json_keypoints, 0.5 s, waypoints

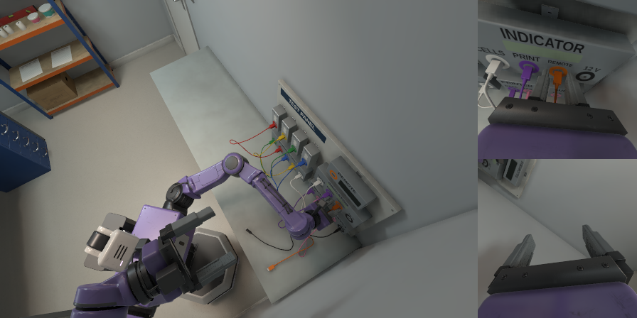R 405 62 784, 71 69 -16, -43 60 68, 94. L 708 327 261, 64 59 -48, 68 -74 0, 33. Base. Camera 510 17 1235, -21 41 -89, 97 23 -12
{"right": {"points": [320.3, -21.2, 803.6, 429.7, 27.5, 745.9, 380.5, 95.7, 822.8]}, "left": {"points": [630.6, 255.6, 319.0, 725.8, 307.3, 261.0, 690.1, 346.1, 260.9]}, "base": [0.0, 0.0, 0.000]}

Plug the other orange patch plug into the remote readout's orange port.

{"right": {"points": [321.1, -21.0, 803.4, 430.4, 27.6, 745.6, 381.3, 95.8, 822.6]}, "left": {"points": [557.0, 213.2, 349.5, 663.1, 233.0, 290.6, 641.1, 281.0, 290.9]}, "base": [0.1, 0.0, 0.000]}
